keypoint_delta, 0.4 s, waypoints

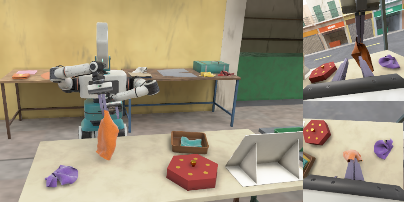R -236 521 1396, 20 94 -28, -97 15 -21, 2. L -203 580 1502, 22 10 -97, -97 11 -20, 42. Base. Camera 1606, 1 30 95, 100 -4 0

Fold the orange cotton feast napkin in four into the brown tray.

R502491501495497488503497494 L503493495506491499498504499
